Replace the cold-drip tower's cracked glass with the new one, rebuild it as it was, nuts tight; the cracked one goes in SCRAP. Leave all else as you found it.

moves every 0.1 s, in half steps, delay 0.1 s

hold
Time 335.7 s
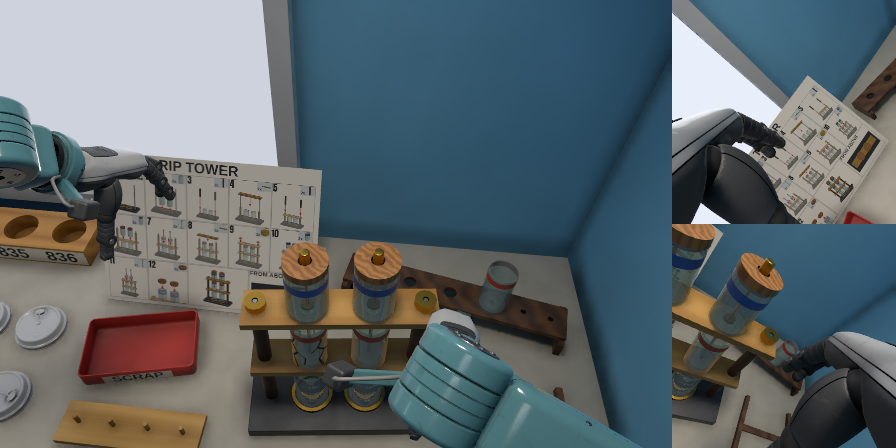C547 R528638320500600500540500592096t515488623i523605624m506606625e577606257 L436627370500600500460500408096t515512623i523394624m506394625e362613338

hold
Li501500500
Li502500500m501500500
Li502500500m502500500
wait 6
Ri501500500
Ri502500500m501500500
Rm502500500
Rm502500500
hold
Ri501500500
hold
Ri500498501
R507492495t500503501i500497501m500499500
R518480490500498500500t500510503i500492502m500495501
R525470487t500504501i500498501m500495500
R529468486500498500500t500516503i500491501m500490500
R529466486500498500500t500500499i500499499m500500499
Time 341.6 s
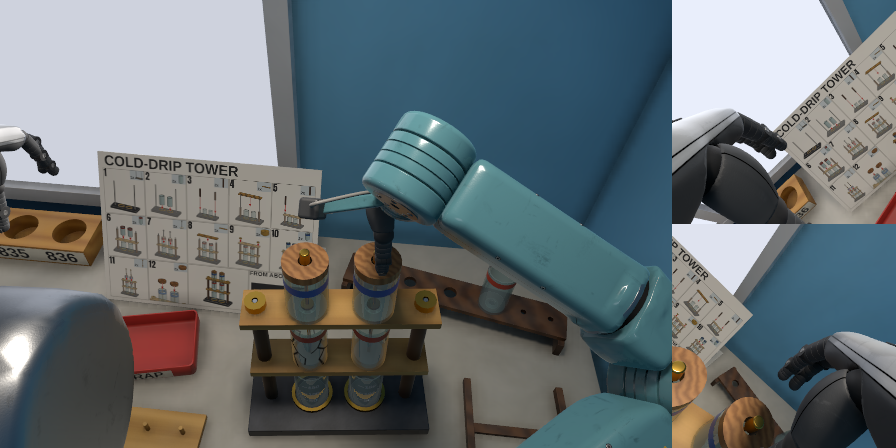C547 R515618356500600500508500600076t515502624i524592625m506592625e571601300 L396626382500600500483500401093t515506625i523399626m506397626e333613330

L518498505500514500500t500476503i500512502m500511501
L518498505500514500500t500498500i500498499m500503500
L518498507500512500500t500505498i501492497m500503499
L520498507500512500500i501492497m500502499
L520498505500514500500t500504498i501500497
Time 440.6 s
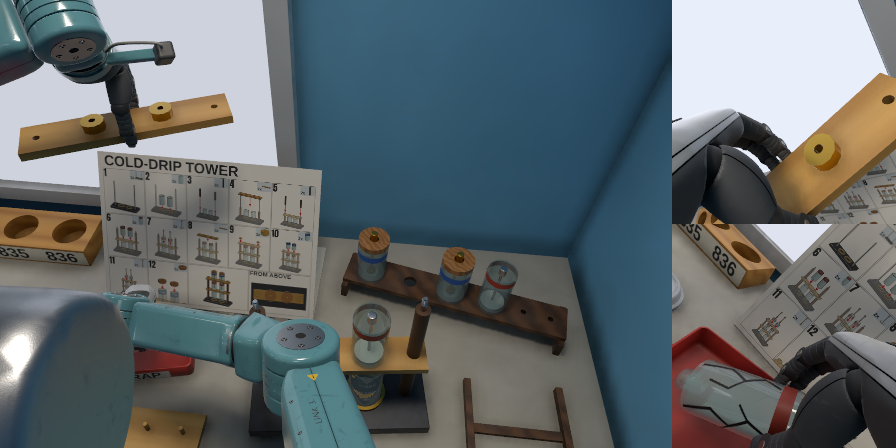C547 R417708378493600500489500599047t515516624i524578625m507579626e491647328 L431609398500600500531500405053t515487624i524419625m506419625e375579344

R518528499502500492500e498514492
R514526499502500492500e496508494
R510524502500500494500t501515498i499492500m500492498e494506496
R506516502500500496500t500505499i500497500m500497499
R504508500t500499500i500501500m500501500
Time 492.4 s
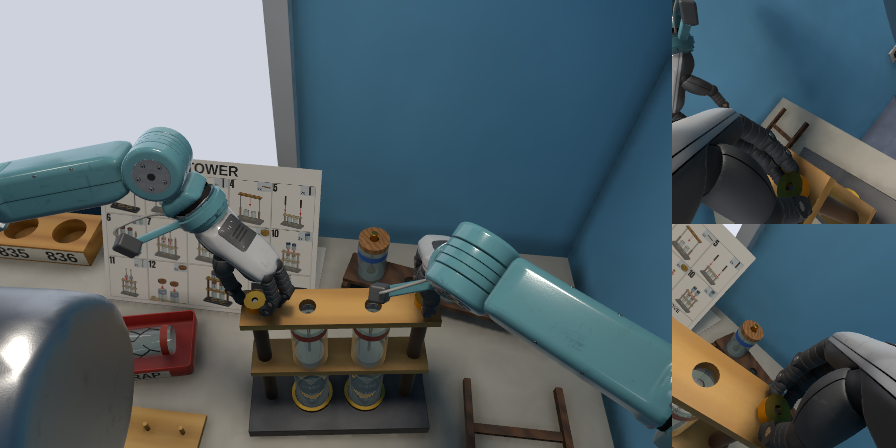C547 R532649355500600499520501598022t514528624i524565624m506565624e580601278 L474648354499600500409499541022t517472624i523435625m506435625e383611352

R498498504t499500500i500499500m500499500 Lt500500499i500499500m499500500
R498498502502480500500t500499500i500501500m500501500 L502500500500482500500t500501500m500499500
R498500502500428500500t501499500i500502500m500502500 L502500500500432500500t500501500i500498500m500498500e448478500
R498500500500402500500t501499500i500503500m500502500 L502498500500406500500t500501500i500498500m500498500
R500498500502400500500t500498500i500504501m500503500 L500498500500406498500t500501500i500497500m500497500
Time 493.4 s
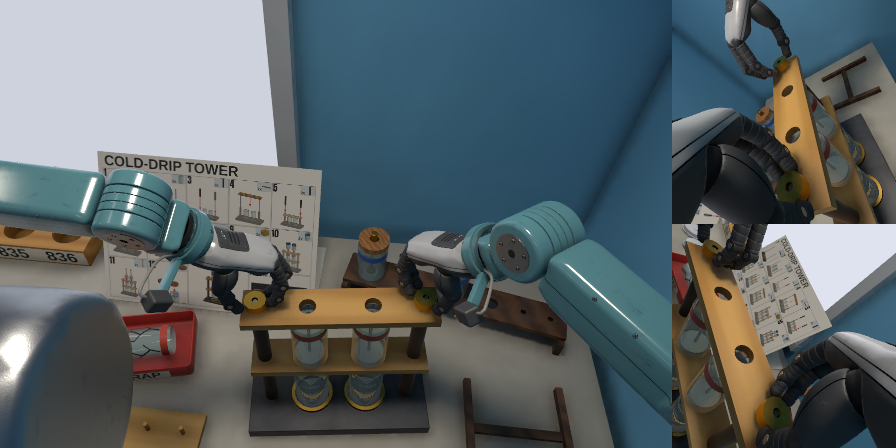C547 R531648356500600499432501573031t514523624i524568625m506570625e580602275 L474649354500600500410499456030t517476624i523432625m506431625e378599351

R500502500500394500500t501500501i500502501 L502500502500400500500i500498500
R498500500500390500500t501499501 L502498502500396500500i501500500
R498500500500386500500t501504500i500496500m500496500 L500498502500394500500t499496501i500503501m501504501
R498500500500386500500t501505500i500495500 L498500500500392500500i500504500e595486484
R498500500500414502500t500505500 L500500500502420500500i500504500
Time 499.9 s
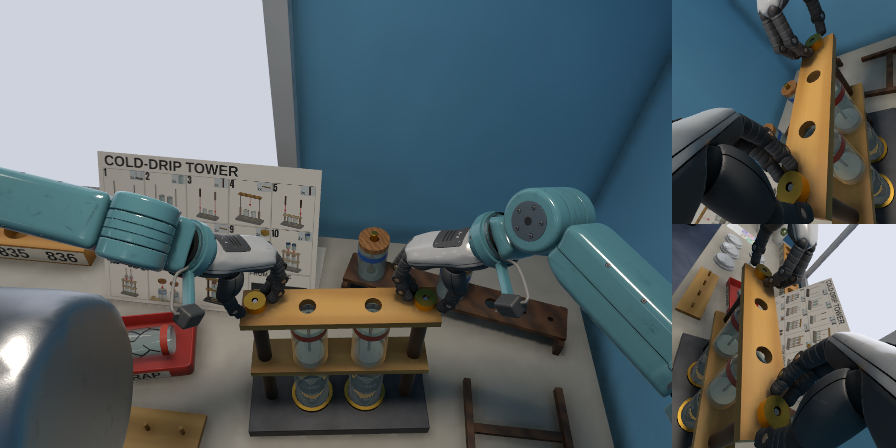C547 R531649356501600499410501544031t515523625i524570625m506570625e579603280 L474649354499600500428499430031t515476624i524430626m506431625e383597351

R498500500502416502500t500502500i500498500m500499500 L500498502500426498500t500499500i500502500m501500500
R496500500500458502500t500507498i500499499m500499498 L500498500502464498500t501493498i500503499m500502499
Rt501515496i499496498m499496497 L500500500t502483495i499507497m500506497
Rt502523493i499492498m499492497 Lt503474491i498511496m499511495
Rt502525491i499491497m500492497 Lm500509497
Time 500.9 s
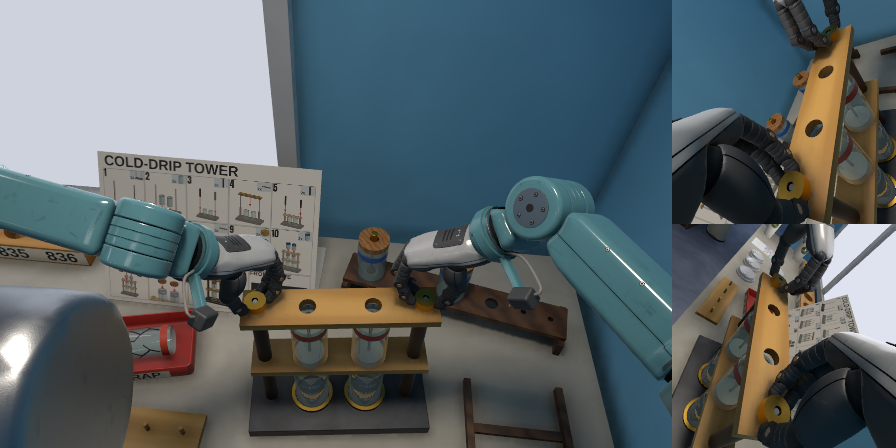C547 R532649356501600499412501548022t515528624i524565624m506564624e579602283 L474649354499600500425499434022t514472624i524435625m507435624e385596351

R498500502502600502500t503520494i499492498 L502500500498590498500t504481495m499506498
R498498502500596502500t503519494i499493498m500494498 L502500500498588498500t503483495i499508498m500505498
R498500502500596500500t503516496i499495499m500496499 L502500500500586498500t502484496i499507498
R498500502502596500500t503514497i499496499m500497499e493480520 L502500498500586500500t502486496m500503499
R498500500502600500500t503512497i499497499 L502500498500590500500t501487496i499506498
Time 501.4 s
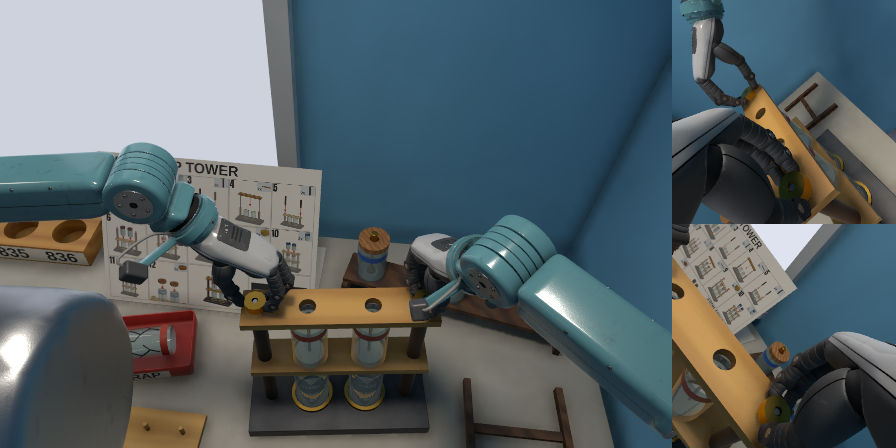C547 R531649356500600499483501599022t514527624i524565625m506564624e581603274 L474649354500600500400500509023t515473624i523435625m506435624e378606352

R498500500500606500500t504511497m500498499 L500500498498596500500t501488497i500505499
R498500502500584500500t502505499i500498500m500498500 L500500498498576500500t500494499i500503500m500501500
Rt500499500i500499500m500499500 Lt499500500i500501500m501500500
R498498502500482498500t500499500i500501500m500501500 L500500498500480502500t500501500i500499500m500499500e486488501
R498500500500432498500t501499500i500502500m500501500 L500500498500428502500t500501500i500498500m500498500
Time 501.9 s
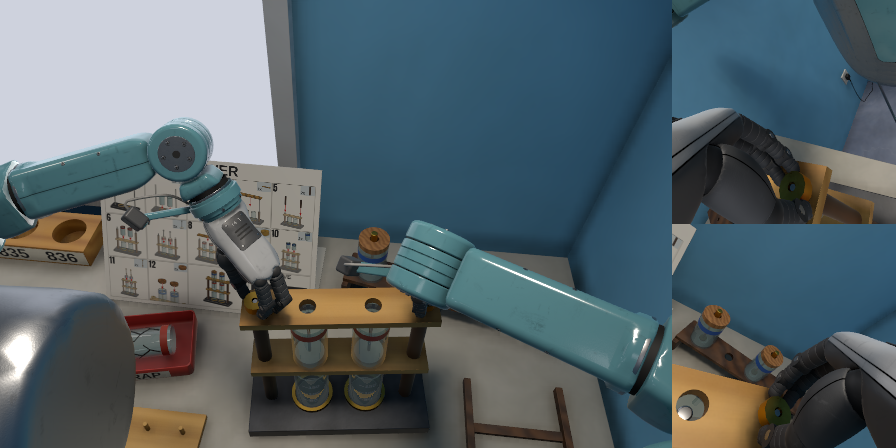C547 R531649356499600500544500590025t513526624i524565625m506566625e577596286 L474649354500600499420501560025t515475625i524434625m506435625e390613353

R500500500500410500500t501498500i500503500m500502500e523532435 L498500498500402500500t500501500i500497500m500497500
R502500498502410500500t500497500i500504500m500503500 L500500498500402500500t500502500i499497500m500497500
R502498500502416500500i500502500 L500500500500408500500
R502500500500416500500t500497500m500501500 L500500500500410500500t500502500i500498500e492460494
R500500502500416500500t500499500i500501500m500501500 L500500500498408498500m500498500e512498501
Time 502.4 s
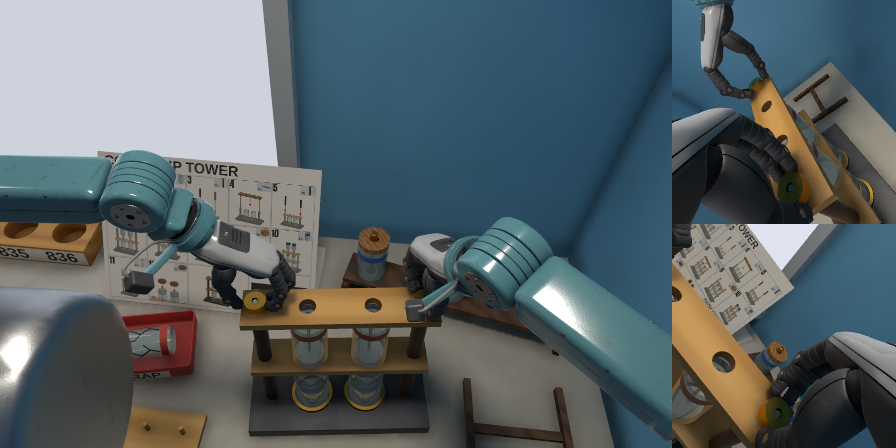C547 R531649356500600500469500595032t514522624i524569625m506569625e581603274 L474649354499600500402499482031t515477624i523430625m506431625e378603351

R500502500500414500500t501500500 L500500502498404498500e534510504
R500502500500408498500t501501500m500501501 L502500502500400500500
R500500500500404500500t501506500i500496501m500496501 L502498502500396500500t501494500i500505500m500504501
R500500498500400500500i500496500e479482567 L500500500500390500500m500504501
R498500500502416500500t500505500i500496500m500496500 L500500502502408500500m500504500
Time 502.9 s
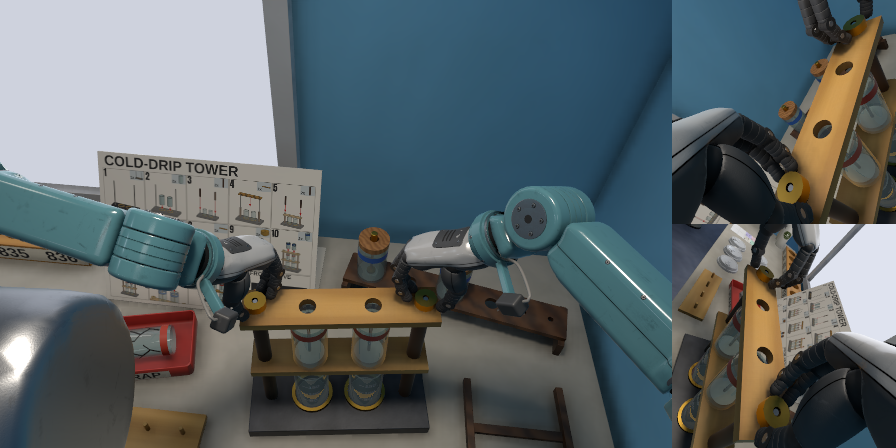C547 R531649356500600499409500542029t515524625i524568626m506568626e579602281 L474649354500600499453499412028t515475624i523432626m506431625e388600352

R498500500502454500500t500506499i500498499m500498499 L500498502502452500500t500495499i500502499m500501499
R498500500500506500500t501515496i499495498m500495497 L500500500500508502500t502486496i500505498m500505498
R498500500500560500500t502524492i499491497m499490496 L500500500498564502500t503477492i499509497m500508496
R498500500500590500500t502524492i499490497m499490496 L500500500500596500500t503475491i499510497m500510496e414518510
R498498500500598500500t503525491i498489497m499489496 L500500502500606498500t502475491i498511497m500510496
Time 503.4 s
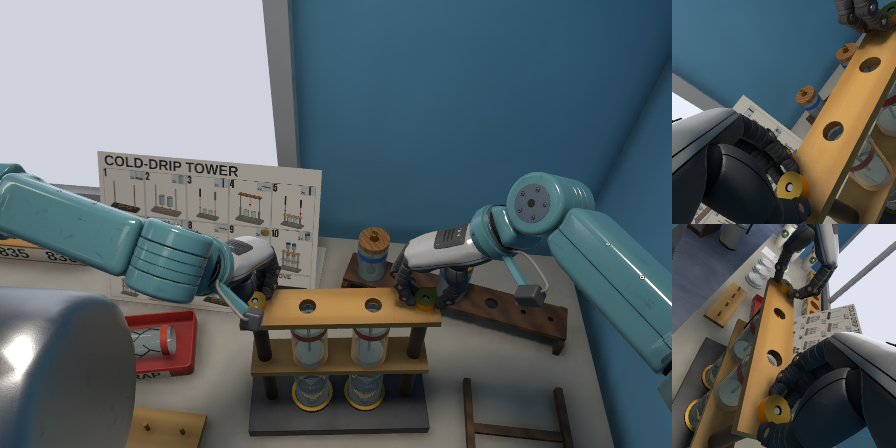C547 R532649355500600500409500541022t515528624i524565624m506564624e578601284 L474649354499600499455499411022t516472624i524435625m506435624e394599351

R498498502500596500500 L500500502500606498500t502476492
R498498502502592502500t503523492i498490497m500490496e506498466 L502500502500602498500e450516498
R498498502502588502500t503520494i499491498m500492498 L502500502500598498500t501478493i499510497m500509497
R498498502502588500500t503518495i499493498m501494498 L502498502500596498500t501480494i499509498m500508498
R498500502500588500500t503515496i499495499m501495498 L502500502498596498500t501483495i499507498m500507498e518534505
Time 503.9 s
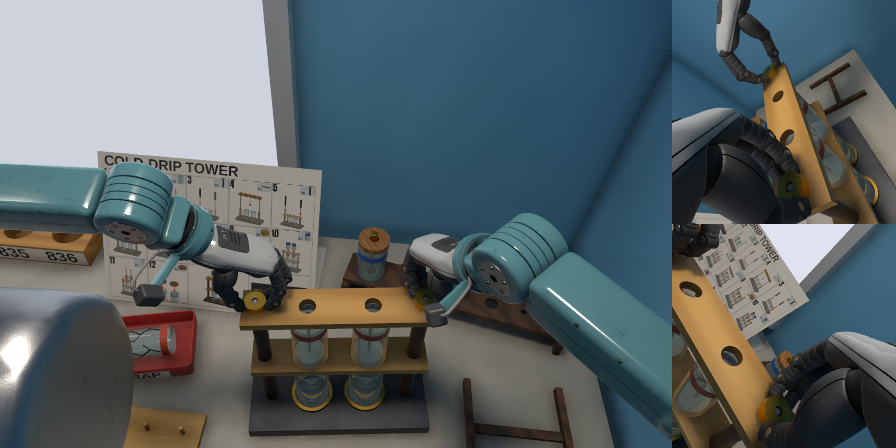C547 R531649355500600499470501595021t514528624i524564625m506564625e581603273 L474649354499600500402499482022t516472624i524435625m506435624e378604352

R498500502500590500500t503511497i499497499m500496498 L502500500498598500500t500485495i499506498m500505498
R500500502500598500500t504508498i499498499m500497499 L502500500500606500500t499488497i499505499m500504499
R500498502502584498500t502504500i500499500m500498500e473456563 L502500500500592498500t499493498i499503499m500502499e568520501
R498498502502544498500t500501500i500499500m500499500 L502500498498550498500t500499500i500501500m500501500
R500498500502492500500t500500499i500501500m500501500 L502500498500494500500t500501500i500499500m500499500
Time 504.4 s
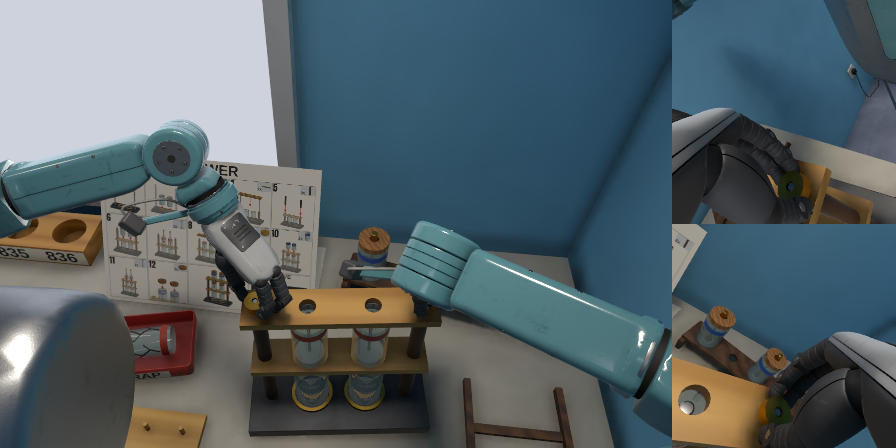C547 R531649356500600500544500590024t513526624i524565625m506566625e577596284 L474649354500600500420500560023t517472624i524435625m506435625e389613353

R500500500500438500500t500499500 L502500500500438500500t499501500i500499500m500498500
R500500500500406500500t501499500i500503500m500502500 L500500500500406500500t499501500i500498500m500497500
R500500500500400500500t500498500i500503500m500502500 L500498498500402500500t500502500i500497500m500497500e448452494
R500500500502402500500t500497500i500503500m500503500 L500498500498406500500t500502500i500497500
R502500500502404500500 L500500500498406498500i500498500
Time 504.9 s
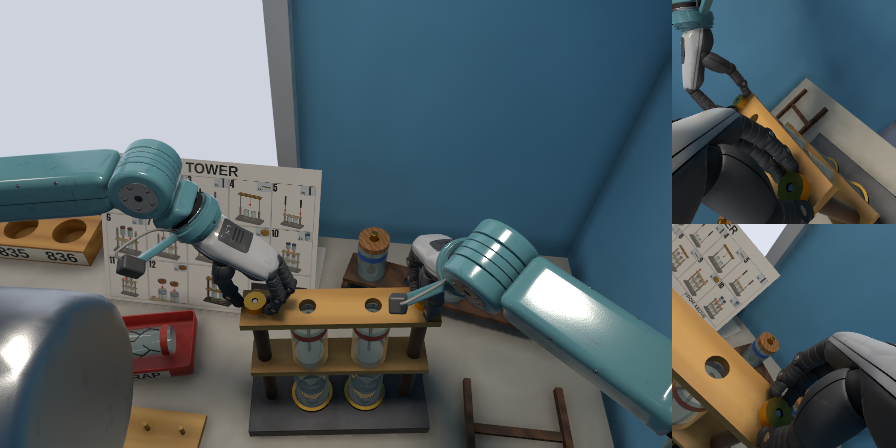C547 R531649356500600499482501598029t513524624i524568625m506568625e580602275 L474649354499600501400499502029t516476624i524432625m506432625e380607352

R502500500502406500500t501498500 L500502500498406498500i500499500m500499500e508492500
R500500500500404500500t501500500i500501500m500501500 L500498502500404500500t499501500i500499500m500499500e532512505
R500500502500400498500t501501500 L500500502500402500500m500498500
R500500500500396500500t501506500i500497501m500495500 L502500502500398500500t499495500i500504500m500504501
R498500498500390500500m500495500 L502498502500392500500
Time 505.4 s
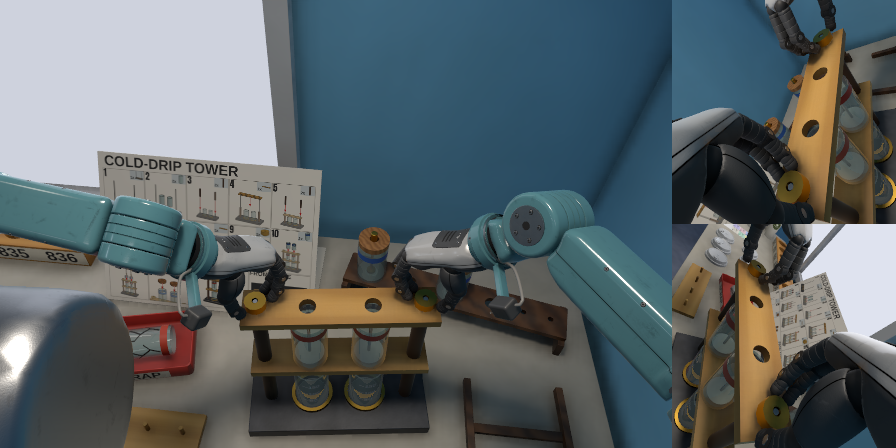C547 R531649356501600500412501548032t514522624i524569625m506570625e580602279 L474649354500600499434499425032t516477624i524430625m506430625e384602352

R498500500500408500500t501505500i500496500 L500498500502410500500i500504500
R498500500500452500500t501506499i500498499m500499499 L500500500502452500500t501495499i500501500m500501499
R498500500500504500500t501516496i499495498m500495498 L500500502500504500500t502486496i499504499m500504497
R498500500500554500500t502522493i499492497m500492496 L498500500500552500500t503477492i498508497m500509495e456500504
R498500500500584500500t503524492i499491497m499491496 L498500500500580500500t502476492i498509497m500509496
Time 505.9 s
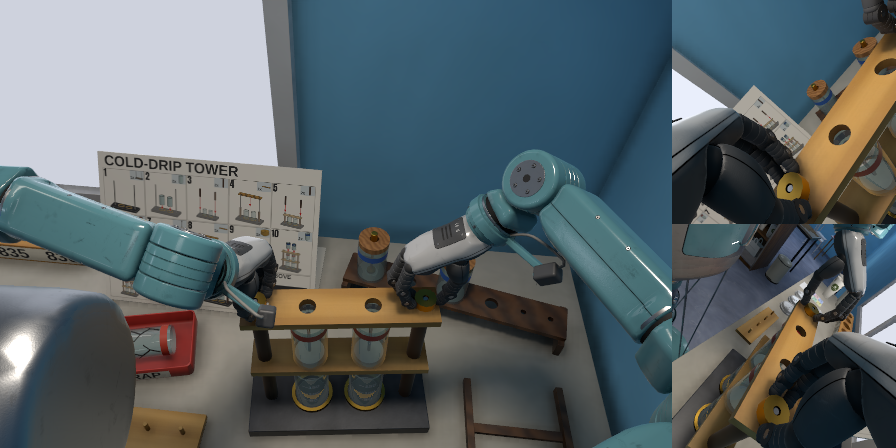C547 R531649356500600499400500508023t514527624i524566625m506565625e576602291 L474649354500600500469500405023t516473624i524435625m506434625e397600351

R498500500500594500500t505524492i499491497m499490496e521502429 L500500502500592500500t501475492i499511497m499511497
R496498500502596500500 L500498502500594500500t499476492
R496498500502596500500i498491497m500491497 L500498502500596500500t498476492
R496498502502596502500t508522493m500492497 L502500502498596498500t496479493i499510497m501509496
R498498502502596502500t508520493i498493498 L502500502498594498500t495483494i499507498m501507497
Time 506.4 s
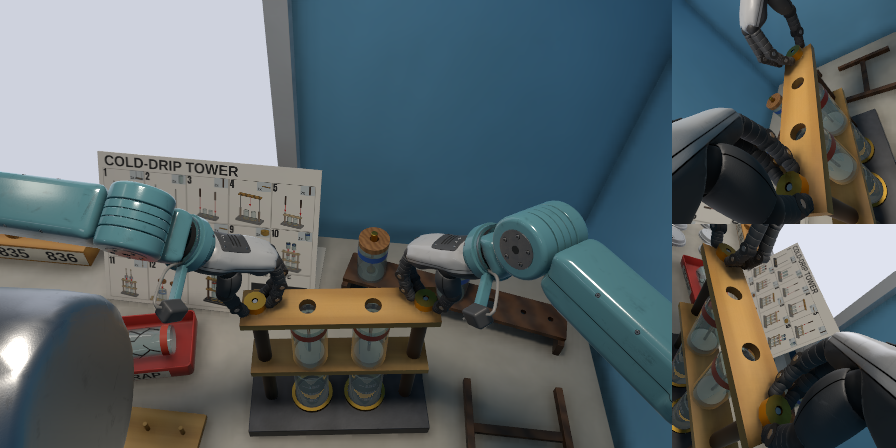C547 R531649355501600499440501580021t511529624i524564624m506565624e580603276 L474649354499600500409499458021t519471624i524435625m505435625e380604352

R498498502502596500500t508519494i498494499m500492497 L502500502500594498500t494486496i499505499m501505498
R500498504502596500500t509517495i498496499m500493497 L502500500500594498500t494489497i499504499m501503499
R500498504504578500500e489472533 L504498498498578498500t493490497i499506498m501502499
R500498502504542500500t510516496i499496499 L504498496498544498500t492491497i499506498
R496498502502514500500t511516496i499495499m499495499 Li499504499
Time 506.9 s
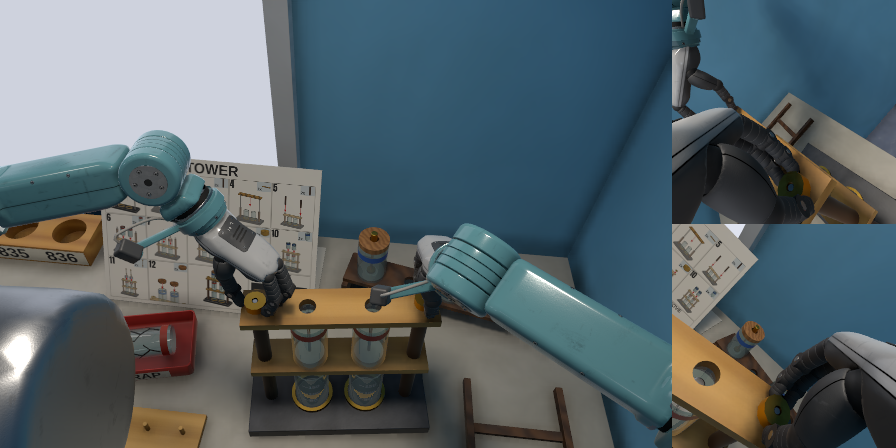C547 R532649355500600500512500599021t510528623i523565625m506564624e580601277 L474649354499600499405500531023t518473625i524436625m506435624e382613352

R496498502t512517495i499493498m499495498 Lt493485496i500503500m500504499
Lt495480494i499505499m500506498
R496498502500516500500t512516495i499494498m500495498 L502500504500516498500t495479493i499506498m500507498
R496498502500548502500 L502500504500548500500t494481494i499505498
R496498504500560502500t513518495i498492498 L502500504500560500500t493484495i500504499m500506498
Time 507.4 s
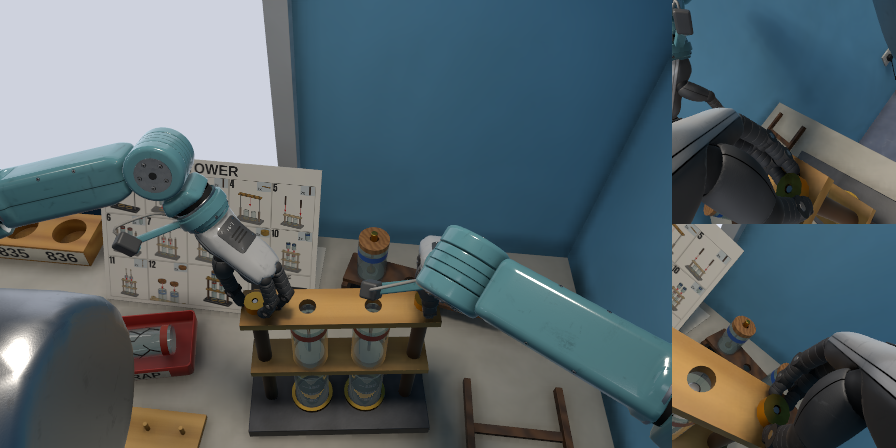C547 R532649355500600500523500597022t513528624i524565625m506565624e579599279 L474649354500600500409500541022t518472624i523436625m506435625e384614353

R498500504502538500500t508521493i498491497m500491496 L504500500500538498500t494486495m500505498
Rt506523492m500490496 L502500498500514498500t495486496
Rt502525492i499491498m500488496
hold
Rt501514496i499495499m500493498 Lt497492498i499504499m500502499
R502498500500502500500t500501499i499500499m500499499 L502500498500500502500t500499500i500501500m500501500
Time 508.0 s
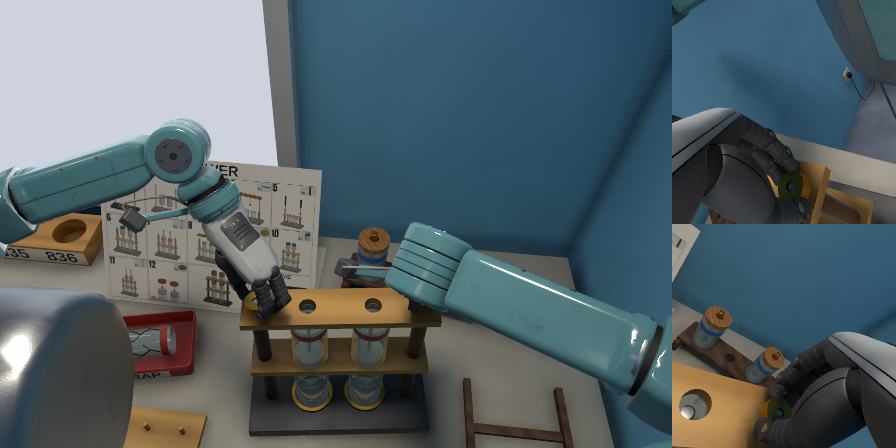C547 R531649356500600500544500590020t519529624i524563625m506565624e577596286 L474649354501600500420501560022t516472624i524434625m506435625e390616352

R502498500498504500500t500499500i499501500m500501500 L502500498500498502500t500501500i500499500m500499500
R502500500500504500500t500499500i500502500m500501500 L502500498500498500500t499501500i500498500m500498500
R502488500500504500500t500499500i500502500m500502500 L500488500500498500500t499501499i500497500m500497500
R500466502t500498500i500503500m500503500 L496468502t499501499i500496500m500497500e496476500
R497454514t500497499i500503499m500504499 L486454507500494500500t499504499i500496500m500496500
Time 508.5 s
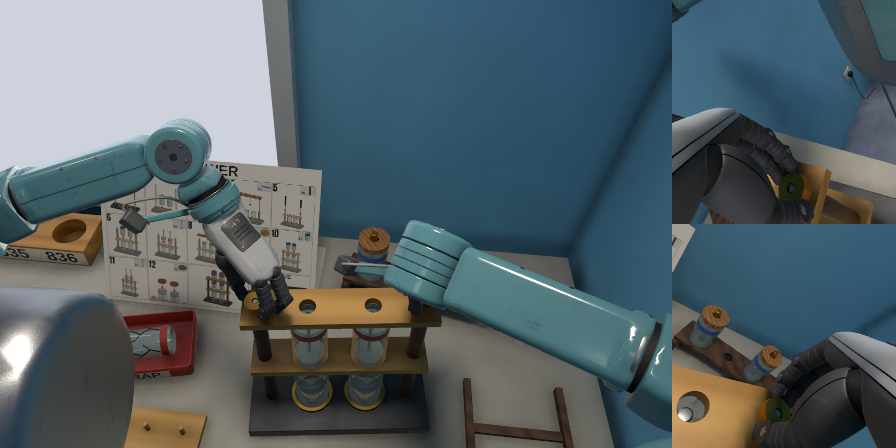C547 R531648356500600500546500589026t519526624i524566625m506567625e576596286 L474648354500600500419500559027t516475625i524432625m506433625e390615352

R492466534t498493500i500507500m500506500 L471456515500486500500t499506500i500495500m500494500
R488486555500502500500t497495500 L455468522500476500500i500496500m501495500
R485508571500504500500t497493501i500508501m500506501 L441482529500470500500t500505500i500495500m501495500
R486524579500504500500m500505501e463488564 L433492531500466500500t500504500i500496500m501496500
R484536581500504500500t499494500i500507500m500506500e461492564 L429496533500464500500t500504500i500496500m500496500
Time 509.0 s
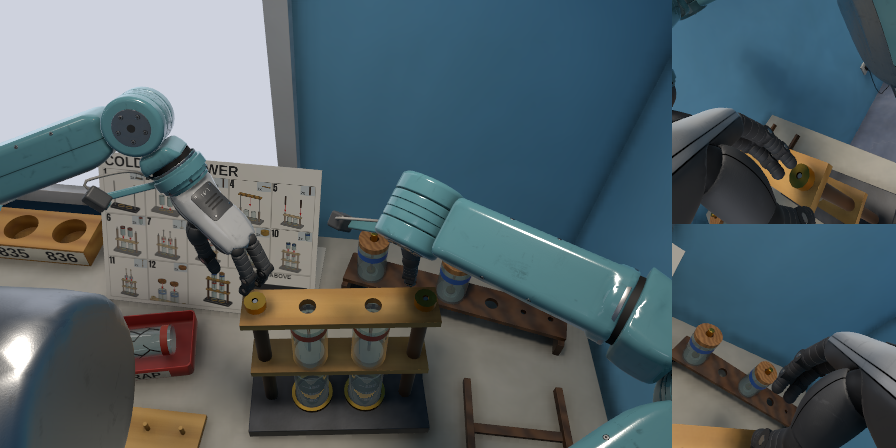C547 R529642366500600500548500588040t517519624i523574625m506574625e572591295 L465639358500600500411500546040t515481624i524426625m506426625e380610352

R484548581502506500500t499497500i500504500m500503500 L427498533498464500500t500504500i500496500m500496500
R486560581t499494500i500506500m500505500 L429498533498464500500
R486568581502504500500t499497500i500503500 L430498535500466500500t500504500i500497500m500496500e427494475
R486570581502504500500t500494500i500506500m500506500 L429496533500466500500
R484570581502504500500t500497500i500503500m500503500 L429496533500466500500t500504500i500497500m500497500
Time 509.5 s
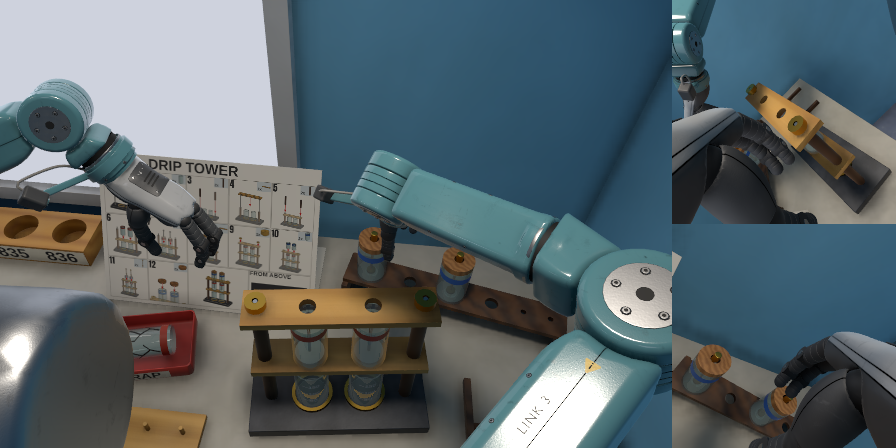C547 R525655388500600499551501586055t515512625i524582625m506582625e560594312 L446638367500600500401500514051t515486624i524420625m507420625e360609347

R484568583502504500500t500494500i500506500m500506500e439538561 L431496533500464500500i500497500
R486568581502504500500t500496500i500503500m500503500e435542557 L437498531500468500500t500503500i500497500m500497500
R485566577502504500500t500494500i500505500m500506500e432548551 L447500524500474502500
R487558567502504500500t500496500m500503500e436546541 L463500516500482502500
R490544552t500496500i500504500m500504500 L482498509
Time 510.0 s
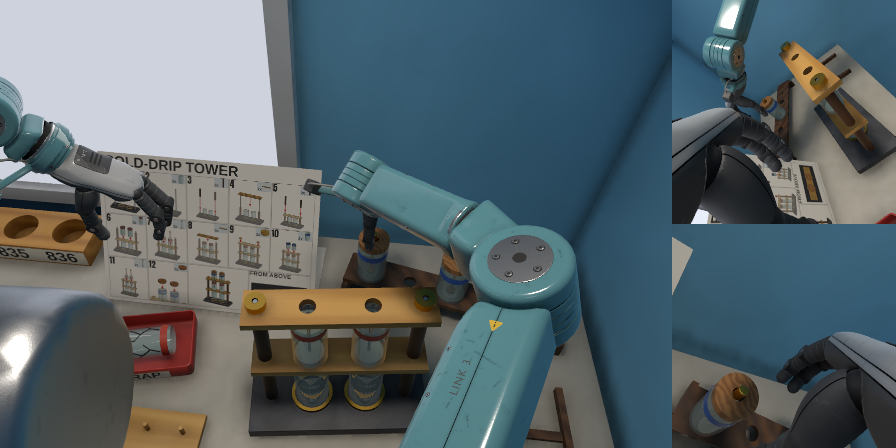C547 R521673409500600499555501584068t515505625i524588625m507588625e544605328 L429637375500600500401500485059t515490624i524416625m507416625e346608340

R496528534502502498500 L496498502500498500500
R499514514
R500504504 L502500500
hold
hold
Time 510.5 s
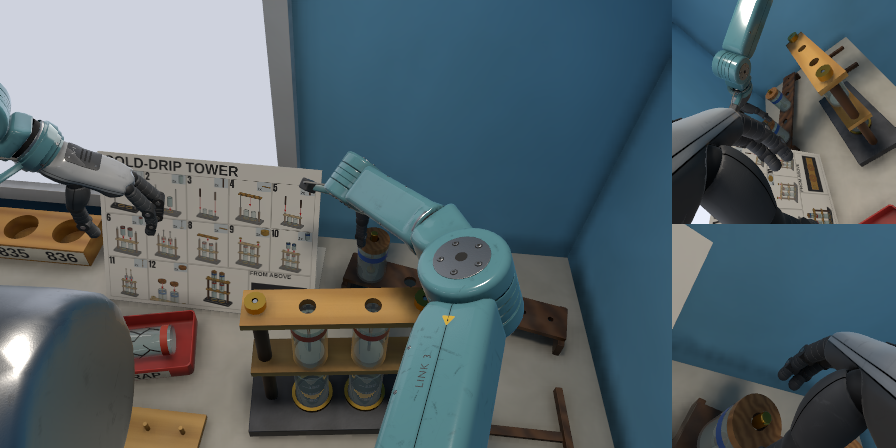C547 R520680417500600500556500583076t515501625i524592625m507592625e535611332 L427637376500600500402500481060t515491624i524416625m507415625e344608339

R502522500
R504546500t500502500i500497500m500497500
R502562500m500498500
R500562502t500509500i500494500m500495500
R500552500t500503500i500495500m500496500
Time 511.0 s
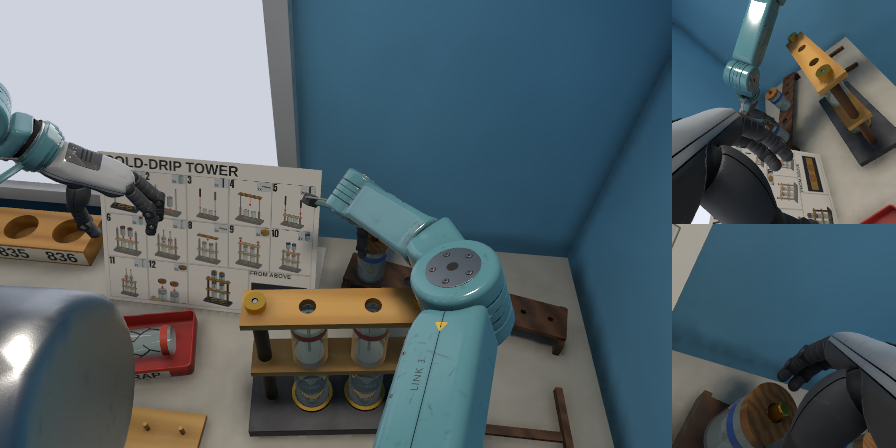C547 R520689417500600500556500583072t515503625i524590625m507590625e534616333 L427637376500600500402500481060t515491624i524416625m507415625e344608339

R500540500t500507500i500491500m500491500
R500522500t500510499i500487500m500488500
Rt500510500i500488500m500488500
Rt500502500i500500501m500501500
Rt501511499i499497499m500499499
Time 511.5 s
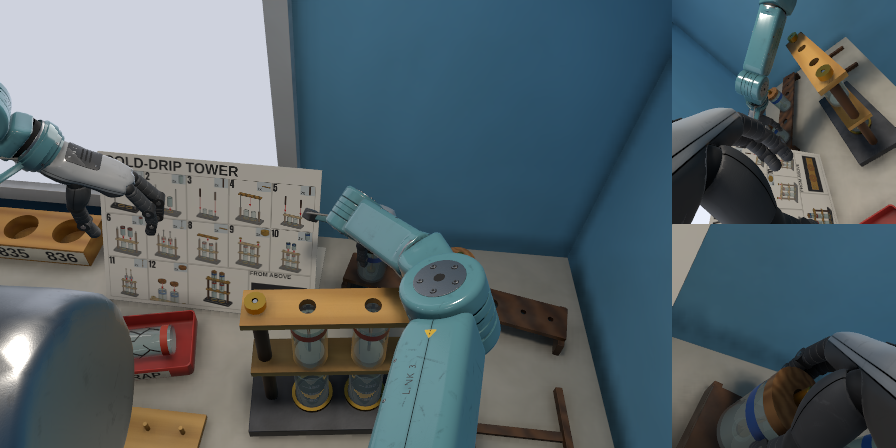C547 R520696417500600500556500583053t515511625i524578626m507578626e532621333 L427637376500600500402500481060t515491624i524416625m507415625e344608339

Rt501521498i499493499m500495498
R500490500t501521497i499491498m500492498
R500478500t501524496i499485498m499487497
R500462502i499484498m499486497e508472500
R500454498t502523496e510466500
R493448486500498500500i499486498e522462495
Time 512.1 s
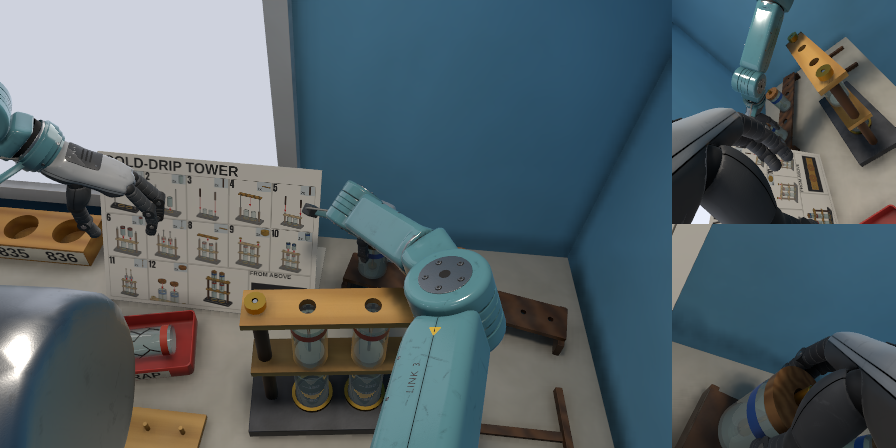C547 R520692417500600500556500583051t515513625i524579625m506579625e533619333 L427637376500600500402500481060t515491624i524416625m507415625e344608339

R489446472500496500500e533456486
R480436455500492500500
R475424443498490500500
R471418437498490500500
R469418435498490500500
